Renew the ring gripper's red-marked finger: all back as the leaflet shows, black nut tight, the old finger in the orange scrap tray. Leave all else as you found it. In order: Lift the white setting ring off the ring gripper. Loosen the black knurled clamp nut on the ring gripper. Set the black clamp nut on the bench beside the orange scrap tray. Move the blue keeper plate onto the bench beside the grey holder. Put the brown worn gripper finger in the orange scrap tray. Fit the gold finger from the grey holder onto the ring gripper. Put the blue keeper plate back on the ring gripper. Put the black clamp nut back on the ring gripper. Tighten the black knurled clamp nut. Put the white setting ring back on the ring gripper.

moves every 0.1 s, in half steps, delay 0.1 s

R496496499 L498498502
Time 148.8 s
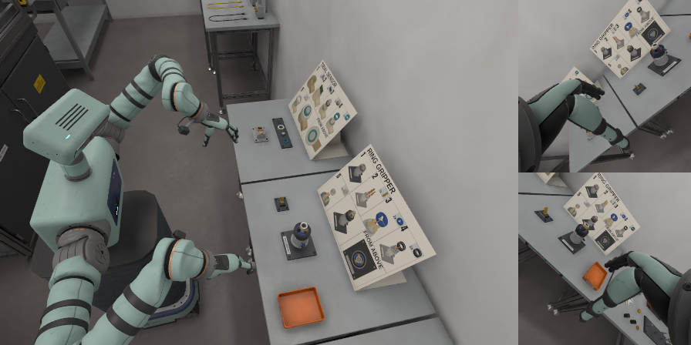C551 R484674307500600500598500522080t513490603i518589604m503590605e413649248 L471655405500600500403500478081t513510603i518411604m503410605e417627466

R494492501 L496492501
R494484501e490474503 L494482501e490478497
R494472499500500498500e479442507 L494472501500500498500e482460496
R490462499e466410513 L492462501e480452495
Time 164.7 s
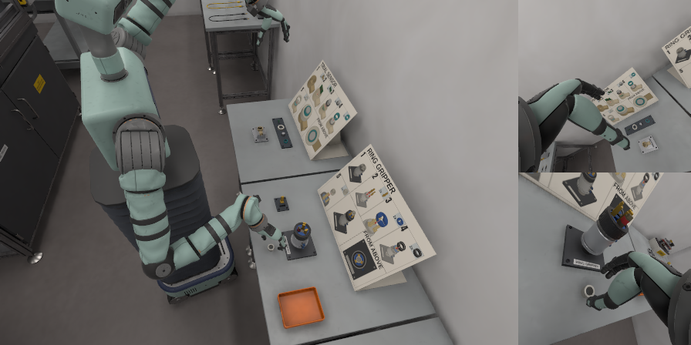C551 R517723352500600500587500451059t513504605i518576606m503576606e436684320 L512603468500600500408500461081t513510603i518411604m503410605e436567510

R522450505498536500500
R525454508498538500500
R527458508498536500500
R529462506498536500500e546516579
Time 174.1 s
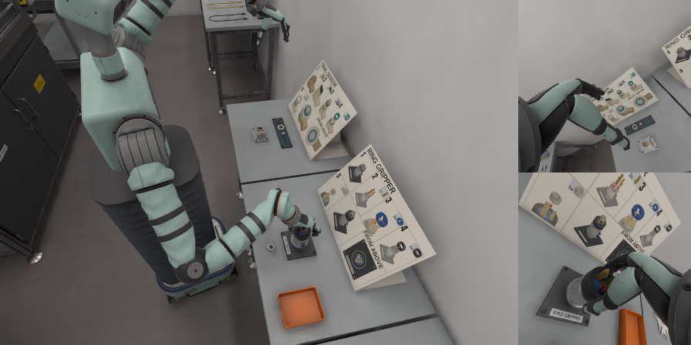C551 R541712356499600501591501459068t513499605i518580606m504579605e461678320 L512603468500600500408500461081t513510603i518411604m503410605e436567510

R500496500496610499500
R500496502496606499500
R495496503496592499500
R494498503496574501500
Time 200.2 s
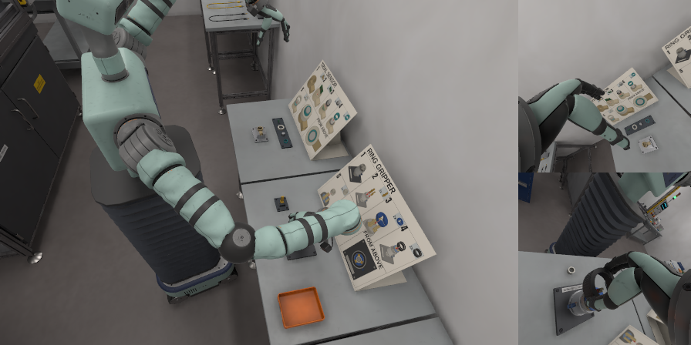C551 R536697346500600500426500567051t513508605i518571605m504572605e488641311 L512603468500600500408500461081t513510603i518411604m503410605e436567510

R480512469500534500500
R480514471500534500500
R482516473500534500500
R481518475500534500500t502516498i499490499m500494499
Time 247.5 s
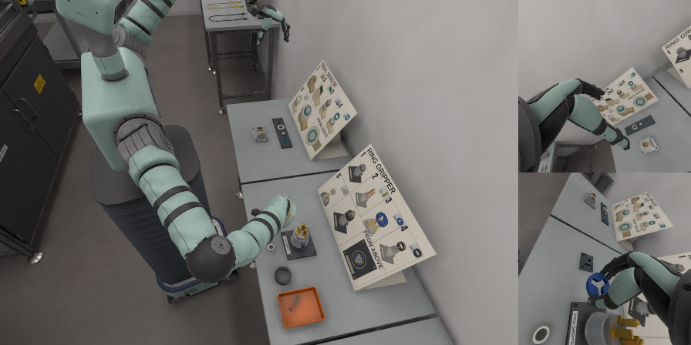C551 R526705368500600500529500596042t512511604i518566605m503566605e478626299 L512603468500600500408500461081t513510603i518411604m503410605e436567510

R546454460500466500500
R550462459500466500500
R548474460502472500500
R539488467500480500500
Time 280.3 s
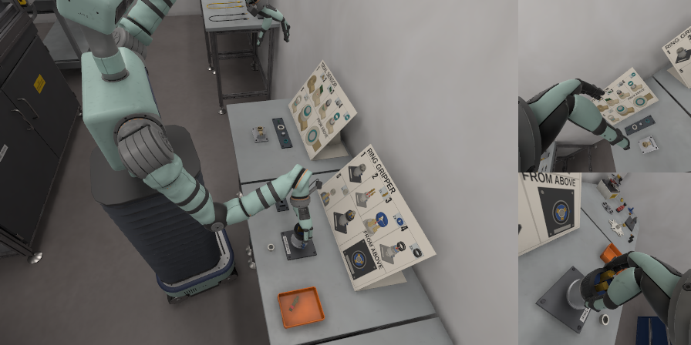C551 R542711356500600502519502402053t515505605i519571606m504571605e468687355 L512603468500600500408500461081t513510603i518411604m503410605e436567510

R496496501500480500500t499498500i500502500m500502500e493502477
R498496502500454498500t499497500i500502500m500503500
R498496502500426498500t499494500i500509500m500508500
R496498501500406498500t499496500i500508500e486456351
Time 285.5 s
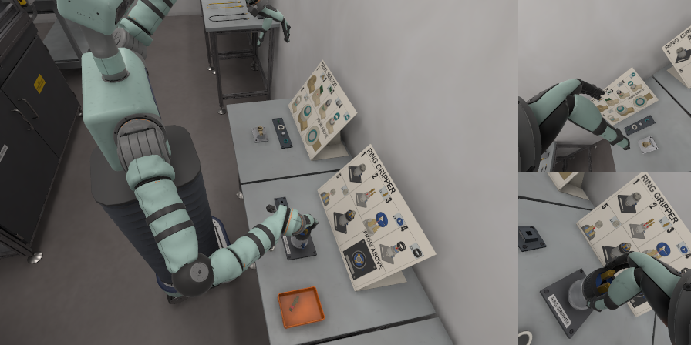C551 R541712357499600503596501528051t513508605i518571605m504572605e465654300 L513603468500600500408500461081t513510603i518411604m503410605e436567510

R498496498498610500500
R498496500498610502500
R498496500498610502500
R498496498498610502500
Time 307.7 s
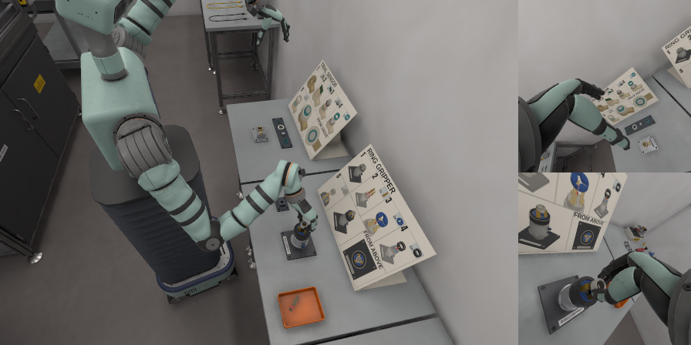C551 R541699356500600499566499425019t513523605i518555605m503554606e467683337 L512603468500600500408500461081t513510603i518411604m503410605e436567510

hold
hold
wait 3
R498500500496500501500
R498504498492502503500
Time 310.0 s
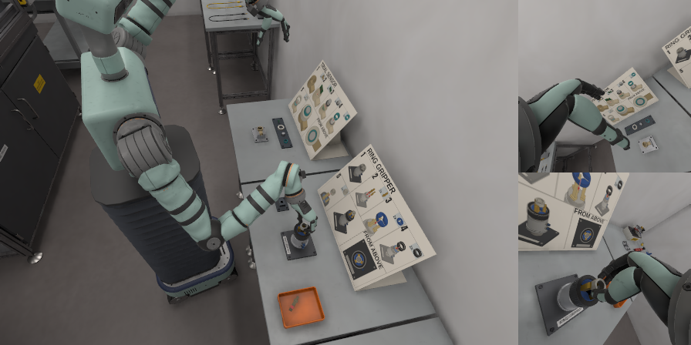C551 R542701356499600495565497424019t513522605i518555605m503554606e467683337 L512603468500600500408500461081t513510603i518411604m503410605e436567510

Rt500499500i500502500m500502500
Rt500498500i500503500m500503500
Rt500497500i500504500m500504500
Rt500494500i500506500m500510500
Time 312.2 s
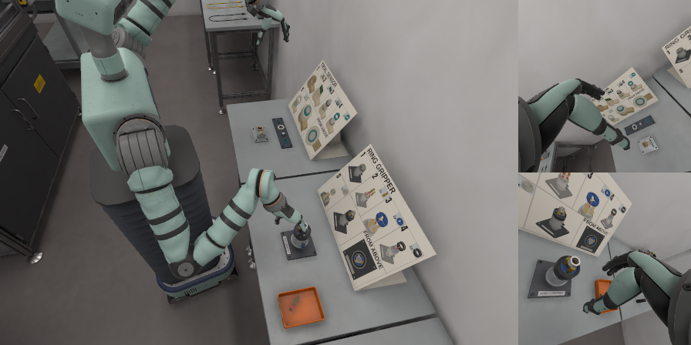C551 R524688346500600497592499461066t513500605i518578605m503579606e450675311 L512603468500600500408500461081t513510603i518411604m503410605e436567510

R453484475504468503500
R451486475504468503500
R453486475502468500500
R457488478500474500500
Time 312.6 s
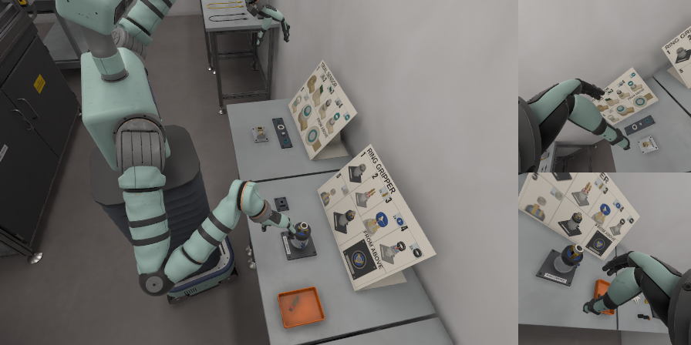C551 R514686341500600499599500486066t513500605i518578605m503579606e435668301 L512603468500600500408500461081t513510603i518411604m503410605e436567510

R462490481500480500500
R472490486500484500500
R481494491500490500500
R488496496
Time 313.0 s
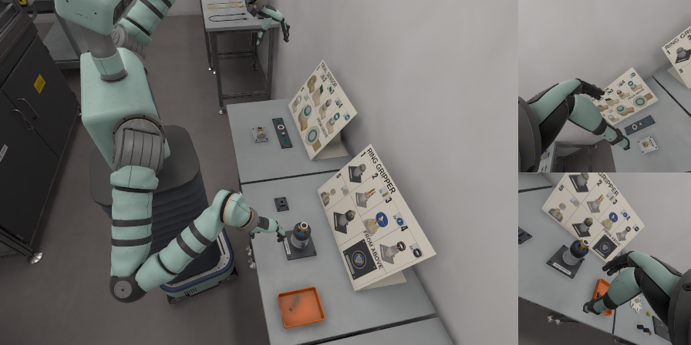C551 R507684337500600499600500501066t513500605i518578605m503579606e425665299 L512603468500600500408500461081t513510603i518411604m503410605e436567510

hold
hold
hold
hold
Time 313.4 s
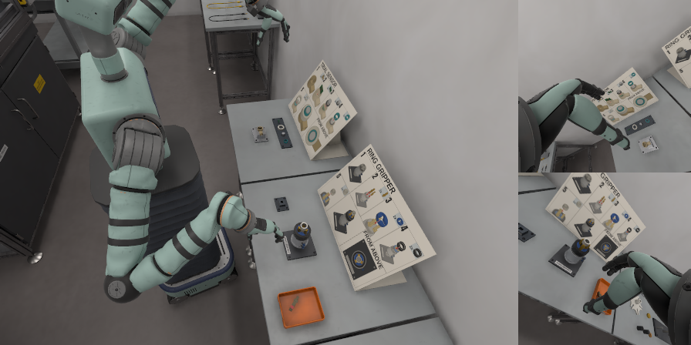C551 R507684336500600499600500502066t513500605i518578605m503579606e424665299 L512603468500600500408500461081t513510603i518411604m503410605e436567510

hold
hold
hold
hold
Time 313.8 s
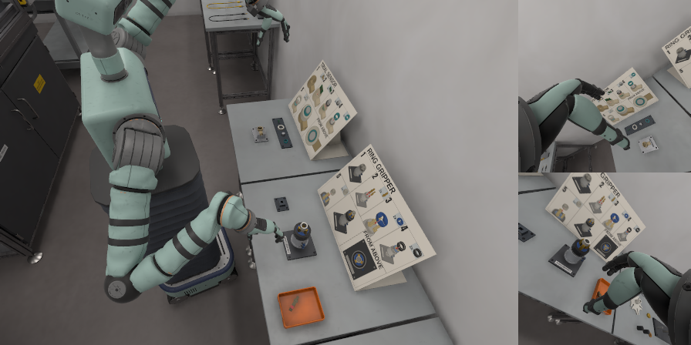C551 R507684336500600499600500501066t513500605i518578605m503579606e425665299 L512603468500600500408500461081t513510603i518411604m503410605e436567510

hold
hold
hold
hold
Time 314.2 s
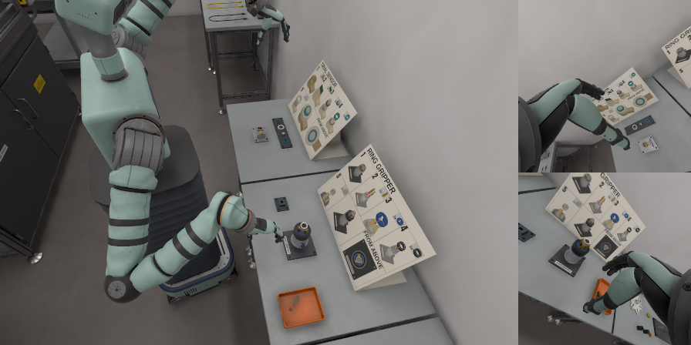C551 R507684336500600499600500501066t513500605i518578605m503579606e425665299 L512603468500600500408500461081t513510603i518411604m503410605e436567510

done
